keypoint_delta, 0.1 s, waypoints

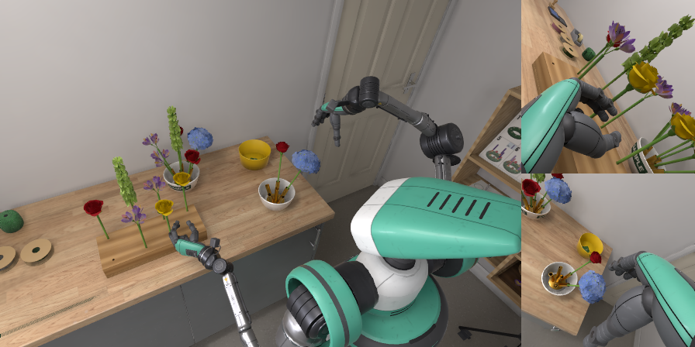R 240 605 834, 0 100 0, -47 0 88, 96, tips 15 -12 123, 21 106 124, 4 106 125, -13 107 122, -28 104 102. L -227 931 698, -28 5 96, 96 2 28, 22, tips 15 -28 124, 24 -66 126, 6 -65 125, -10 -40 66, -21 -39 60. Base. Camera 1091, 3 69 72, 100 -5 0

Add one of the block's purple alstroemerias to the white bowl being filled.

R499500500 L467508462446504488446504464t500501500i500501500l500500499 B500500500
